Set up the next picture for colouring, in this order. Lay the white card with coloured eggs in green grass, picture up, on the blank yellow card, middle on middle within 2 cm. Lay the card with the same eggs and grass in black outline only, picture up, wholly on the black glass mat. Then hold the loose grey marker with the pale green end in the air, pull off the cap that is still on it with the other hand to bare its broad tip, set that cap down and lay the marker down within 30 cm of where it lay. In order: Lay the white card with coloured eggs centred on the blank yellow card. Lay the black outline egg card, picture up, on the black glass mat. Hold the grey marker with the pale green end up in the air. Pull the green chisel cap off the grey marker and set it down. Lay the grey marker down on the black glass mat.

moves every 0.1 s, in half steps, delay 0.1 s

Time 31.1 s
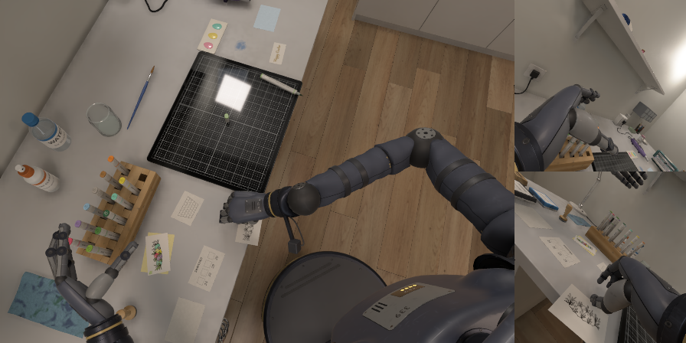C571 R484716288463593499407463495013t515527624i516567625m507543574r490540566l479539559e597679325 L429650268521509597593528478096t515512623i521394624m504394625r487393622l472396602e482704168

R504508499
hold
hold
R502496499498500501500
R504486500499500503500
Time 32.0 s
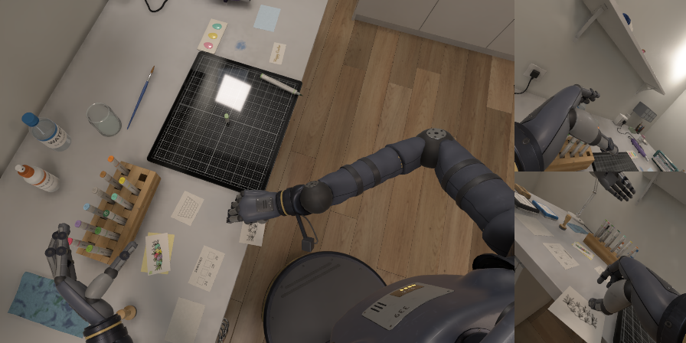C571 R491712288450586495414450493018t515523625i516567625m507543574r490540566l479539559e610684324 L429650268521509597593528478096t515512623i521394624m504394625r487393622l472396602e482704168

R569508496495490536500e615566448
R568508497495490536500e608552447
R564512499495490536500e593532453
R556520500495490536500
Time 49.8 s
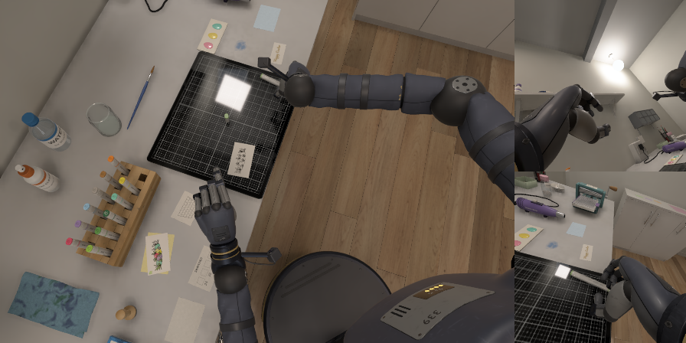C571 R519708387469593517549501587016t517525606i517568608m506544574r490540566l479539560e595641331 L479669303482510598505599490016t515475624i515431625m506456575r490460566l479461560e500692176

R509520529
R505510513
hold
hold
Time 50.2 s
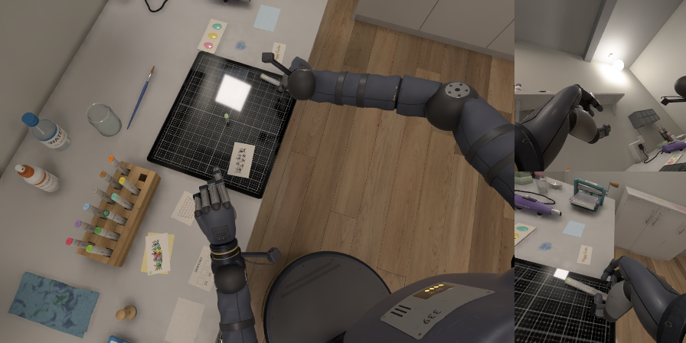C571 R521712392469593517548501588016t517525606i517568608m506544574r490540566l479539560e594642330 L479669303482510598505599490016t515475624i515431625m506456575r490460566l479461560e500692176

R500510500
R501522497500502500500
R500534496
R502540495
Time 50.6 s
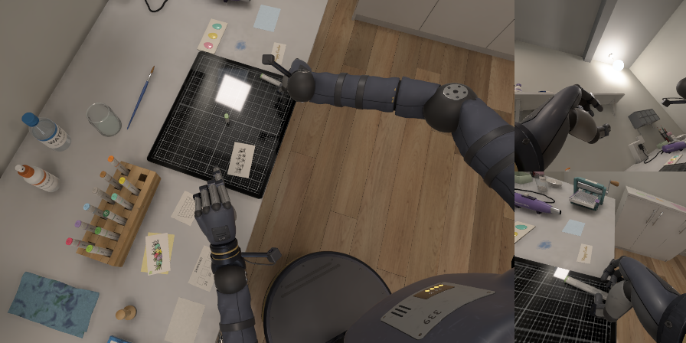C571 R521715392469593517549501587016t517525606i517568608m506544574r490540566l479539560e593644329 L479669303482510598505599490016t515475624i515431625m506456575r490460566l479461560e500692176

R503534497
R500522500
R500512500
hold
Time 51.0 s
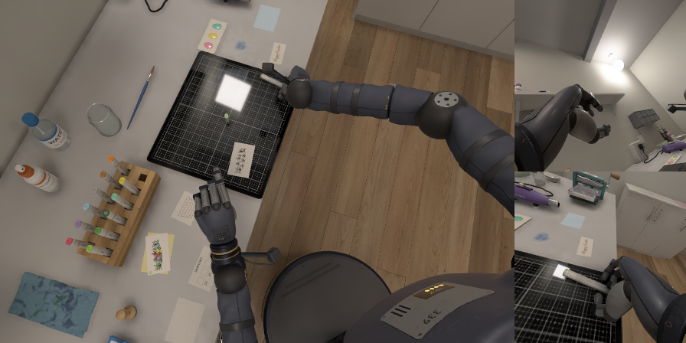C571 R521722391469593517549501587015t517525606i517568608m506544574r490540566l479539560e591647328 L479669303482510598505599490016t515475624i515431625m506456575r490460566l479461560e500692176

R502504499
hold
hold
Rt500505500i500495500
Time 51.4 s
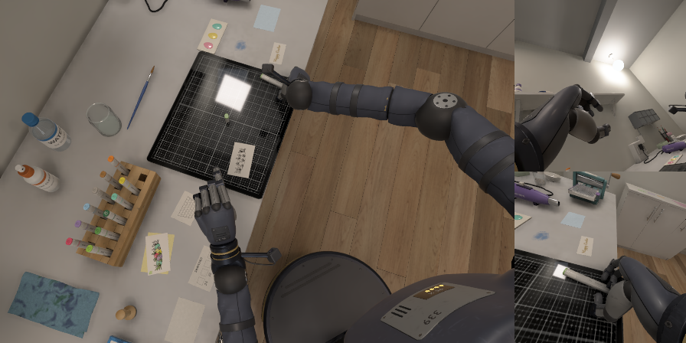C571 R521722391469593517549500587015t517525606i517568608m506544574r490540566l479539560e591647328 L479669303482510598505599490016t515475624i515431625m506456575r490460566l479461560e500692176

hold
Ri500495500
Ri500495500
R500504500t500501500i500495500
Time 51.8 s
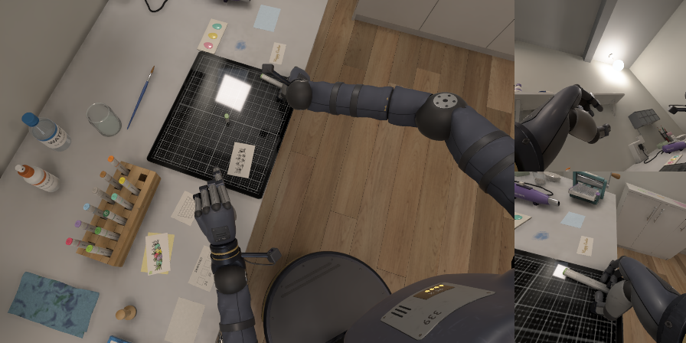C571 R521722391469593517549500587008t517530606i518563608m506544574r490540566l479539560e591647328 L479669303482510598505599490016t515475624i515431625m506456575r490460566l479461560e500692176

Rt500502500i500495500
Rt500503500i500495500
Rt500499500i500499500
Rt500502499i500498499m500500499r500500499l500500499
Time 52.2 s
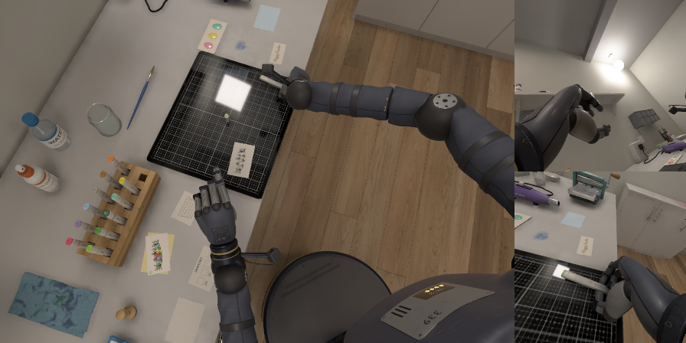C571 R521722391469593517549500587004t517531606i518558608m506544574r490540566l479539560e591647328 L479669303482510598505599490016t515475624i515431625m506456575r490460566l479461560e500692176

Rt501503498i501498498m500500497r500500497l500500497
Rt501504499i501497499m500500497l501500497
Rt500503499i501496499m500500497r500500497
Ri500496499m500500497r500500497l501501497
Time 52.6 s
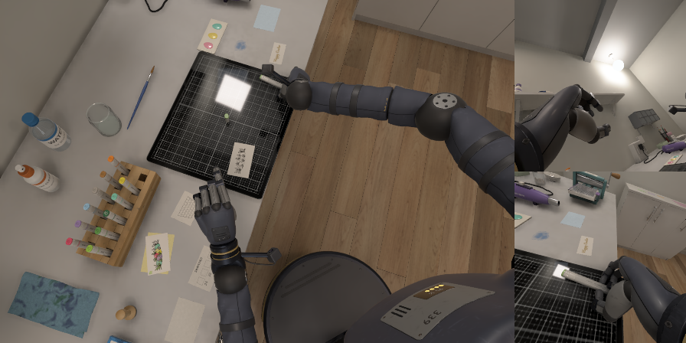C571 R521722391469593517549500587003t518533606i519558607m507544571r490540563l479539557e591647328 L479669303482510598505599490016t515475624i515431625m506456575r490460566l479461560e500692176

Rm500500497
Rm500500497r500500497l500500498
R501502502m500500497r500501498l500500498
R501498502
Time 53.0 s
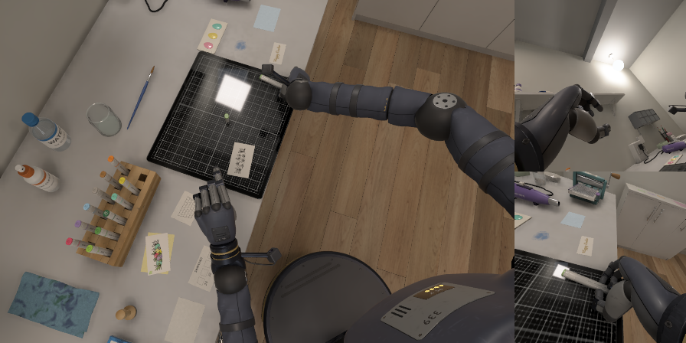C571 R521722391469593517549500587003t518533606i518558608m507544567r490540560l479540554e591647328 L479669303482510598505599490016t515475624i515431625m506456575r490460566l479461560e500692176

R500490500m500501498r500501499l500501499
R500480500t500501499r499501499
R502478499502502499500i501497499
R502482499m500500501r500500501l500500501
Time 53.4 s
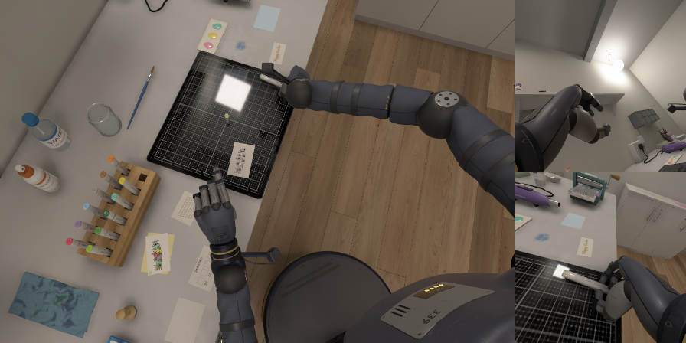C571 R521719391469593517549500587004t518533606i518559608m507545565r490541558l479540553e592645329 L479669303482510598505599490016t515475624i515431625m506456575r490460566l479461560e500692176

R498490501t499500499m500499502
hold
R500498500
hold
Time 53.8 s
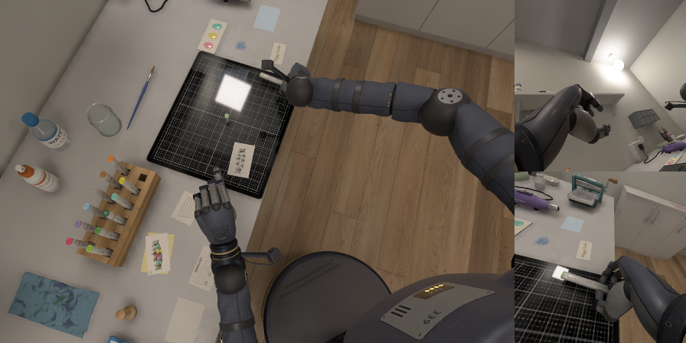C571 R521717391469593518550500587004t517532606i519558608m507544567r490541559l478540554e592645329 L479669303482510598505599490016t515475624i515431625m506456575r490460566l479461560e500692176

hold
R500488496500496500500t501504498i501495497m500500501r500500501l500500501
R497472488498490501500t501506498i501492496m500500499r500501500l501500500
R493448477498484501500t501507497i501492495m500501498r500501498l500501499
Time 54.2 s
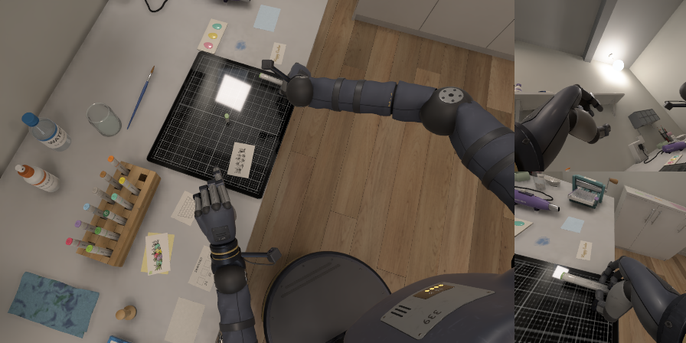C571 R521715391469593517548500588003t517533606i519558608m507544567r490541560l478540554e595643330 L479669303482510598505599490016t515475624i515431625m506456575r490460566l479461560e500692176

R488432464497476499500t501508496i501491495m500500497l500501498
R485432450497470497500t501509495i502490495m500501497r499501497l500501498
R481442441495466498500t501511495i502489494
R479452435495464498500t501513494i503487493l500500499
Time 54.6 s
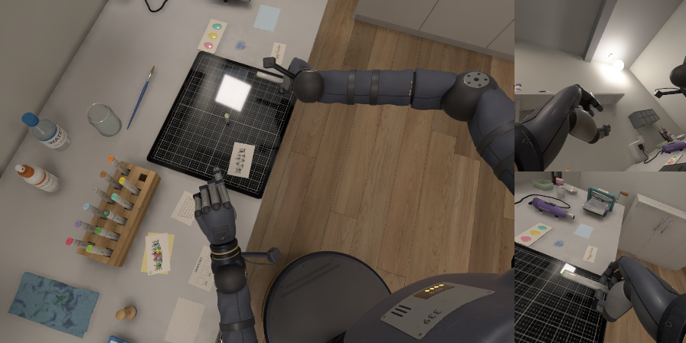C571 R519704383467594511534501594003t518533606i519558608m507544564r490542558l478541552e601637334 L479669303482510598505599490016t515475624i515431625m506456575r490460566l479461560e500692176

R478456433495462498500t501515492i503485491
R479456431495462498500t502516491i504484490 L504500505
R477456430495464498500t502518489i504482488 L511502511
R477456430495464498500 L520504522
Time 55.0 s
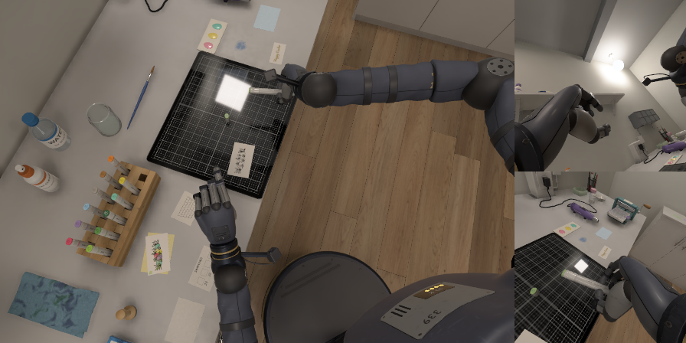C571 R514693368468595499507504600003t518533606i518557608m507545563r490543556l478541551e607631336 L479669304482510598505599490016t515475624i515431625m506456575r490460566l479461560e500692176

R477456432495462498500t501516491i503484490m500500499r500501499 L526506533
R477458432495462498500t501513493i503486492l500501499 L531508540
R478458433495464498500t501509495i502490494 L534510543
R478458433495466498500t500508496i501491495 L533510541
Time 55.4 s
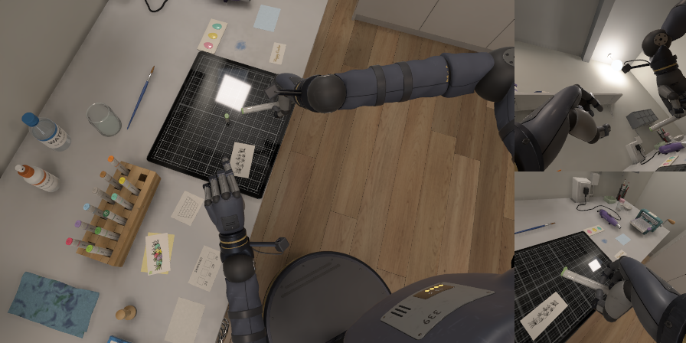C571 R509683351472595486476507597003t518534606i518557608m507545562r490543556l478542551e609624337 L485670311482510598505599491016t515475624i515431625m506456575r490460566l479461560e505695185

R478460438495468498500 L529508536
R484472453497476497500 L521506526
R491482471497484499500 L513502516
R497492486 L507502506
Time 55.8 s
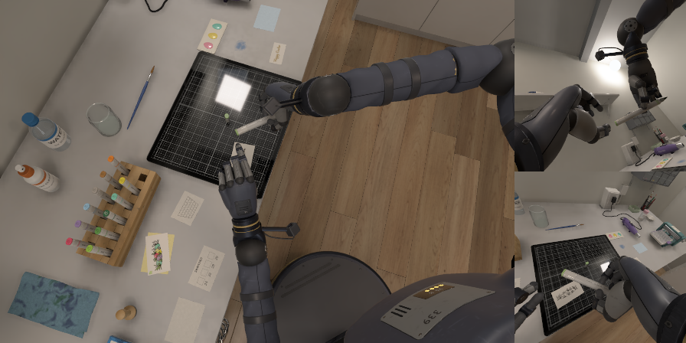C571 R505676339478595478457510590003t518533607i518558608m507545562r490544556l478542550e607620337 L491672318482510598505599491016t515475624i515431625m506456575r490460566l479461560e508697191

L503500501
R500500500500500500500
hold
L499500503
L502502510502498499500
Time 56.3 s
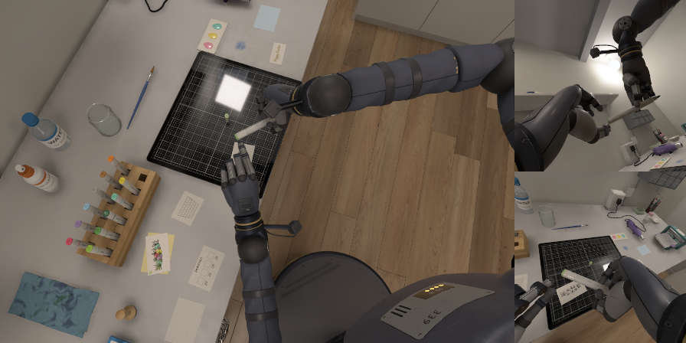C571 R505675338478595477455511589003t517533607i518558608m507545562r490544556l478542550e607620337 L491672319482510598505599490016t515475624i515431625m506456575r490460566l479461560e508697191

L504504522503496497500
L503504535502496495500
L502506542500496496500
L499504535
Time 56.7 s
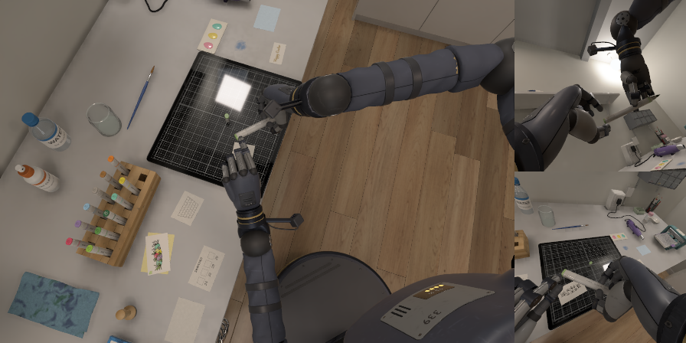C571 R505675338478595477455511589003t517533607i518558608m507545562r490544556l478542550e607620337 L491673325480509597508599492016t515475624i515431625m506456575r490460566l479461560e512698199

L498502522
L497500510
hold
hold
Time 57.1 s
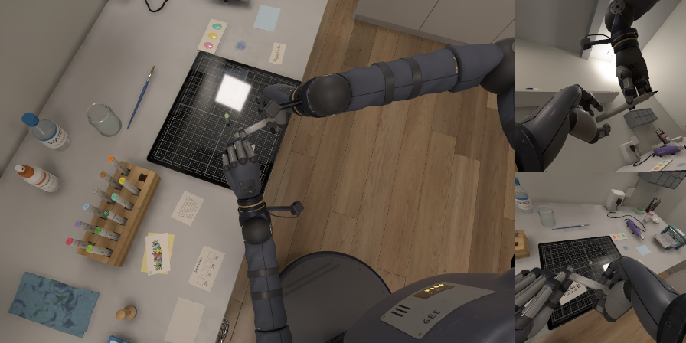C571 R505675338478595477455511589003t517533607i518558608m507545562r490544556l478542550e607620337 L491673329479509597508599492016t515475624i515431625m506456575r490460566l479461560e512698202

hold
Lt500496500i500505500
hold
Lt500496500i500505500
Lt499496500i500505500
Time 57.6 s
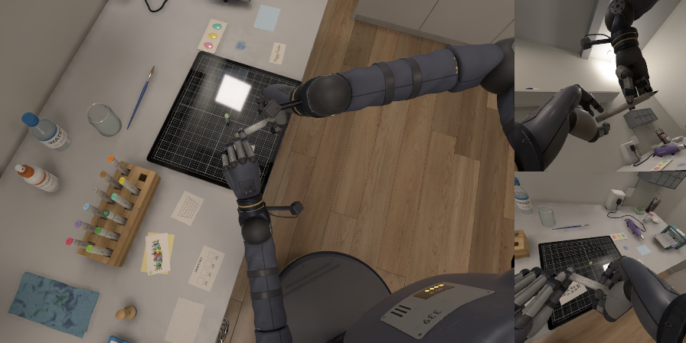C571 R505675338478595477455511589003t517533607i518558608m507545562r490544556l478542550e607620337 L491673329479510597508599492010t515472624i515436626m506457574r490460566l479461560e512698202

Li500505500
Lt500497500i501506500
Lt500497500i500506500
Lt500496500i500506500
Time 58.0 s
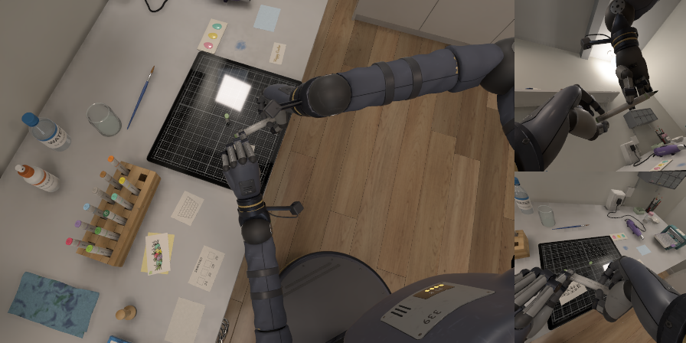C571 R505675338478595477455511589003t517533607i518558608m507545562r490544556l478542550e607620337 L491673329479510597508599492003t515468624i516442626m506457574r490460566l479461560e512698202

Lt500496500i501506500
Lt501494498i502508497m500500499r500500499
Lt502482493i504520491m500500497r500500497l500500498
Lt504470486i506529483
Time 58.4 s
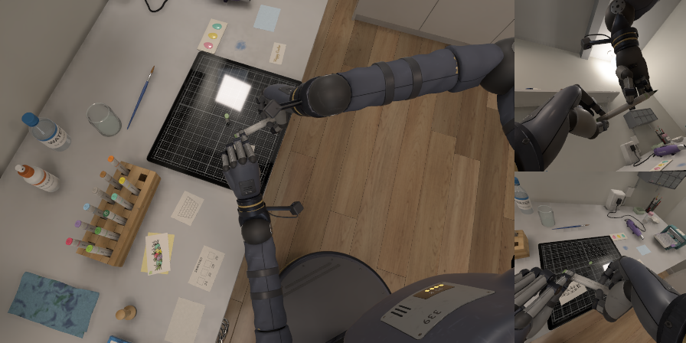C571 R505675338478595477455511589003t517533607i518558608m507545562r490544556l478542550e607620337 L491673329479510597508599492001t515467624i517445626m506456573r490460565l479461559e512698202

Lt504468485i506531482m500500497r500500497l501500497
Lt504468485i506532482m500500497r500500497
Lm500500497r500500497l501500497
Lm500500497r500500497
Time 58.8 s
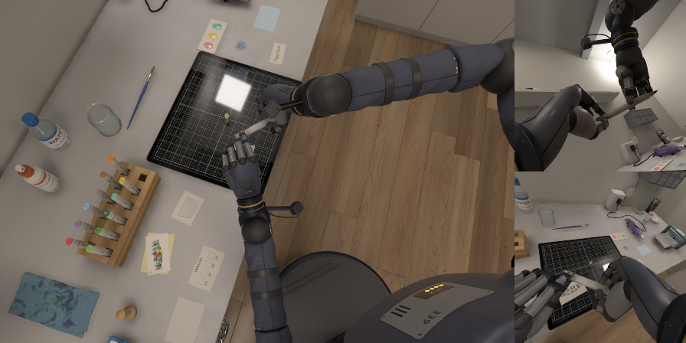C571 R505675338478595477455511589003t517533607i518558608m507545562r490544556l478542550e607620337 L491673329479510597508599492000t515465624i516446625m506456569r490460562l479461556e512698202

Lm500500497r500500497l500500498
Lm500500497r500499497l500500498
L497500499
R503498501 L497502497m500500497r500499498l500499498
L494500496
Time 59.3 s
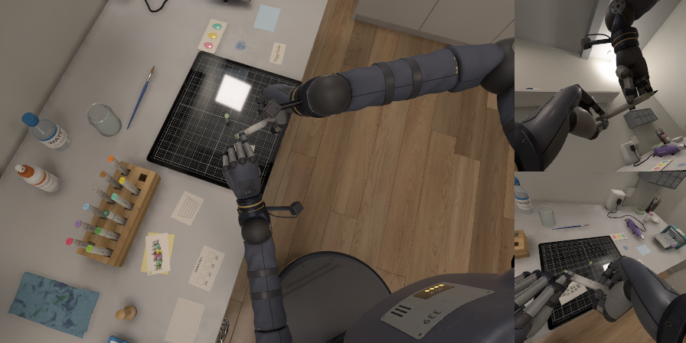C571 R505675338478595477455511589003t518533607i518558608m507545562r490544556l478542550e607620337 L491673329479509597508599492000t516465624i516445625m506456565r491459558l479460553e511698202

R503500503t501509495i502490494 L491500495
R506500504t501511494i503488493 L487500494m500499499r499499499l500499499
R509500507t501513493i503487492 L484502491
R510500509t500515492i501485490 L481500490
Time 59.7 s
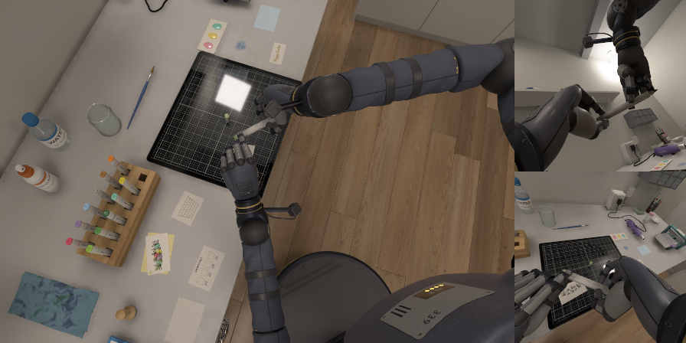C571 R505675338478595477455511589003t520533607i523558610m507545562r490544556l478542550e608620338 L489673328479509597508599492000t517465624i516446625m506455563r490459556l478459551e510698201

R509498507t499516491i499483487 L484500491t502469485r500498499
Rt502512494i503487492
Rt501509495i502489493
Rt501508496i502491494
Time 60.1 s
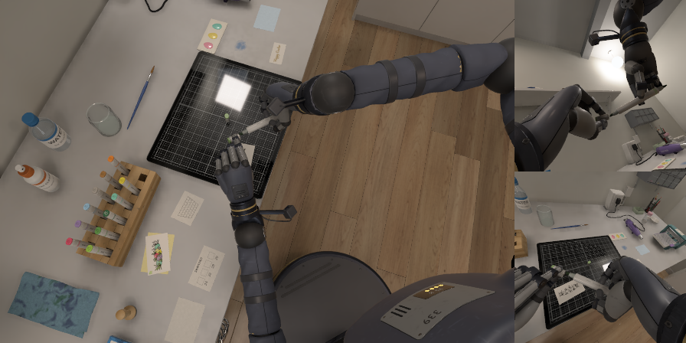C571 R507675339478595477455511589003t517534606i518558609m507545562r490544556l478542550e609620338 L487673327479510597508599492000t512464623i516445626m506455563r490457556l478459551e509698200

hold
R503502503t501506497i502492495 L495502498t508476490i505526486m500500499l500499500
R508504510t500504498i501493496 L486502492t509480493i504522490
R511512522501500502500i501494497 L476504488495500498500t510483495i503519492
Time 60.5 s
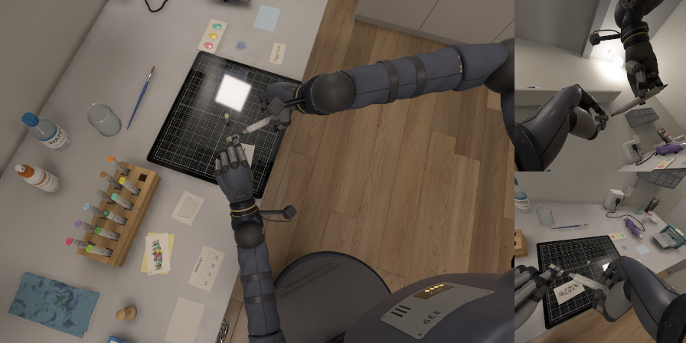C571 R507675340478595478455511589003t517533606i518558608m507545562r490544556l478542550e610620338 L486674326479510597508599492000t511465623i517446625m506455563r490457556l478458551e508698199

R508522538t500503498i501495497m500500501l501499501 L471508486489500494500t509485495i503516493
R506530549503498503500r500499501 L472514489479500489500t506486496i502514494
R502534555t501502499m500500502 L481520497471502486500t504487496i500513495
R498536556503500503500i501495497r500499502l501499501 L487522501468502485500t503488496i500513495
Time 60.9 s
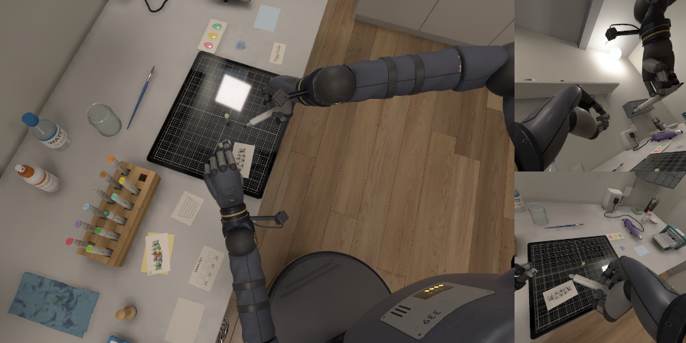C571 R509680348477595479454509588003t517533606i518558608m507545563r490543556l478542551e612623338 L481677324480522595514597480001t516466624i518445626m506455562r490457556l478458551e507698196

R498538556503500503500t500502499m500499502l501499502 L488524503466500483500t503489497i501512496
R498538556504498505500i501496498m500499502r500499502 L488524503466500483500t502489497i502511496
R498538556 L488522503466502483500t501490497
R498538556503500503500m500500501l500500501 L488522503466502483500
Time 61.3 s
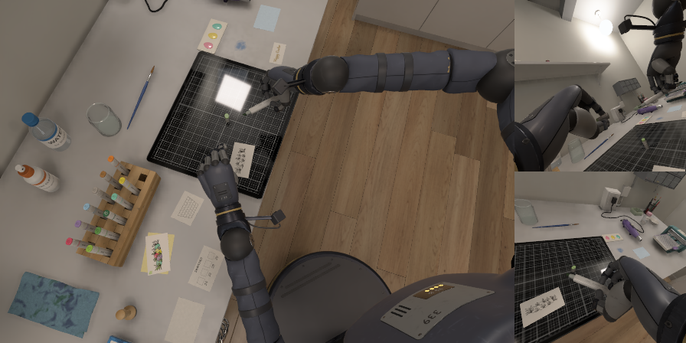C571 R508689362475595480453506588003t517533607i519558608m507544566r490542559l479540553e611628337 L478683324487550585527585454001t517467624i516445626m507455562r490457556l478458551e512698198

R497538557504500505500t500502499 L487524505466500483500
R496538555504498505500m500500501r500500501 L487524505466500483500e501502536
R498538556 L489524504466502483500t501490497e470500529
R500540554503500503500i500495497 L487524505466502483500i501510496e445496524
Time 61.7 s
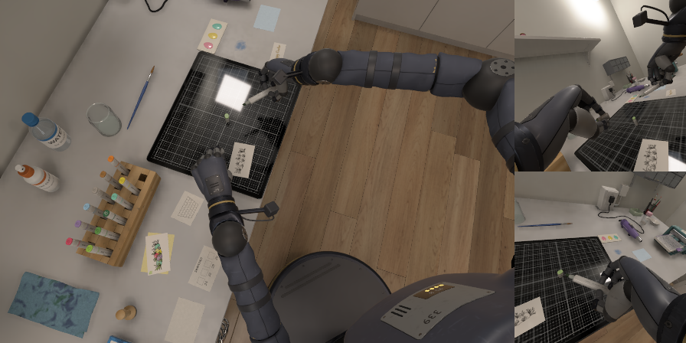C571 R507698375473594482452503588003t517533607i519558608m507544567r490542560l478540554e607633336 L476689325495571570536567435001t516467624i516445626m507455562r490457556l478458551e512699204

R497544546504500505500t501503498m500500499r500500499l501500499 L487524505466502483500e430492523
R498550533t501504498i501494497m500500498r500501498 L487526505466502483500e419486523
R499558520m500500497l500501498 L484526504464500484500e418482528
R499552509t500504498m500501498r500501498 L484526504464500484500e437482536
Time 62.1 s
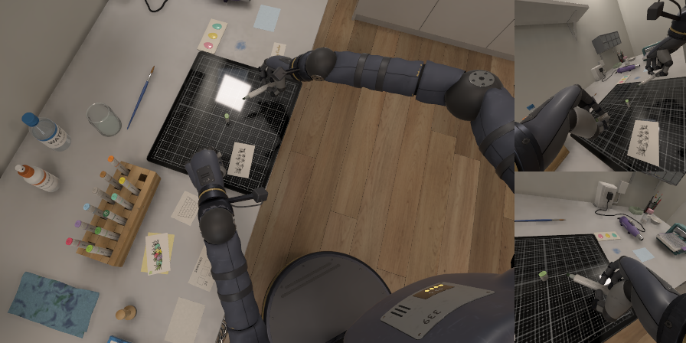C571 R507709382471594483452501588003t518533607i518558608m507544565r490542558l479541553e601640333 L473696325506587549542543420001t516466624i516445625m507455562r490457556l478458551e496696210

R501538502t500502499i501496498 L487526505465502482500
R501522502m500500501r500500501l501500501 L490526506467502483500
Rm500499503r500499502l501499502 L490528506468502485500
Rr500499502 L489536504471502488500
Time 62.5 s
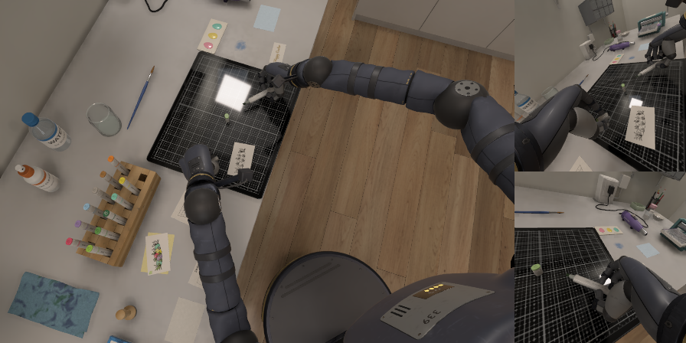C571 R507715383471594483452501588003t518533607i519558608m507544565r490542558l479541553e599643332 L471702325518595526545516412001t516466624i516445625m507455562r490457556l478458551e488692219

L493548503481502490500
L496554501490500495500
L500552500
L500540500500500500500
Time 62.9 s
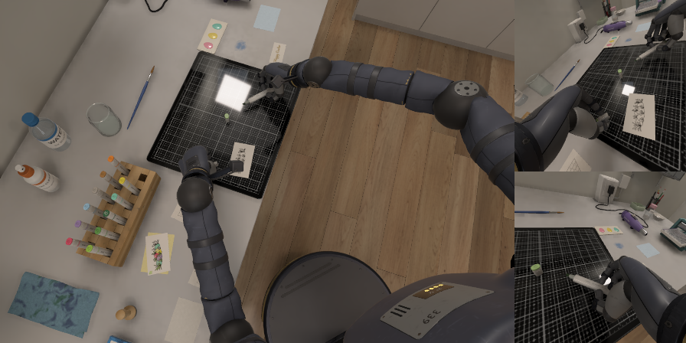C571 R507715383471594483452500588003t518533607i519558608m507544567r490542559l479540554e599643332 L470713325522596517545505411001t516466624i516445625m507455562r490457556l478458551e487692221

L500524500
L500510500
Lt500490497
hold
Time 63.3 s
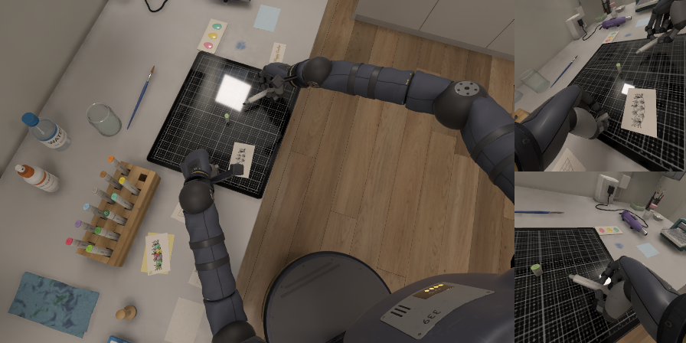C571 R507714383471594483452500588003t518533607i519558608m507544567r490542559l479540554e599643332 L470716325522596517545505411001t516466624i516445625m507455562r490457556l478458551e488692220

hold
R499510498 Lt501495499i501505499
R499520498 Lt501500500i500501500
R500528500 Lt501502500i500499500
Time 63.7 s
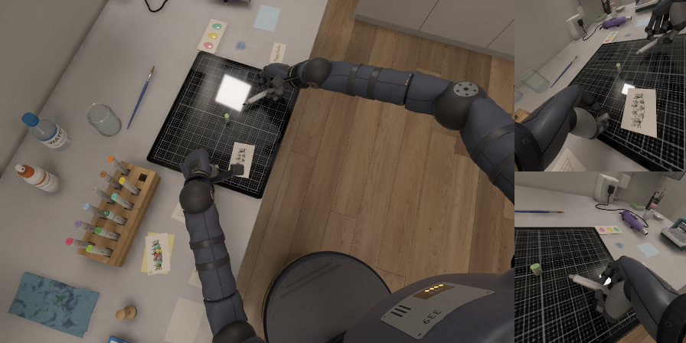C571 R507716382471594483452501588003t518533607i519558608m507544567r490542559l479540554e599643331 L470716325522596517545505411002t515467624i516444626m507455562r490457556l478458551e488692220

R500530500 Lt501503500i500498499
R500524500 Lt500503500i499496500
R500512500 Lt500507500i499489500m500500502r500501502l500501501
R500504500 Lt499506500i499491500m500501507r500504504l501502505
